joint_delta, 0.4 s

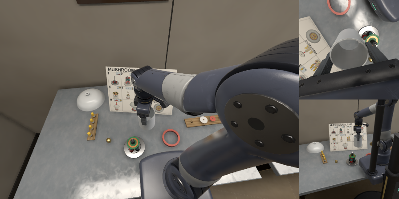R joints -26 7 113 -1 61 -45, 317 122 235, -2 -2 -100, -95 32 1, 80. Torso joints 512. Base. Head -7 53. Camera 14 145 750, 60 -7 -80, -12 -99 0

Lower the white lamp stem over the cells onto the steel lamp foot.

R309472521506497702490 B500500500
